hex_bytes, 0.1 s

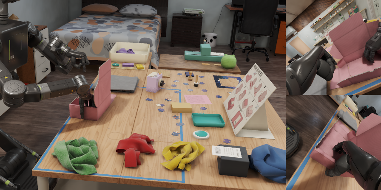R -272 755 1641, 0 100 0, 16 0 99, 80, tips 15 -1 124, 21 94 126, 4 94 125, -13 94 122, -27 95 107. L -308 589 1851, 41 90 -15, -90 42 11, 0, tips 21 -44 80, 17 -47 124, 7 -44 75, -10 -40 66, -23 -39 60. Base. Camera 1523, 2 37 93, 100 -4 0

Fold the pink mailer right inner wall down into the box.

7FC81F8048008008002C8800800800800800800800800800800800800800800800800800800800800800FFF800800800800800800800800800800800800800800800800800800
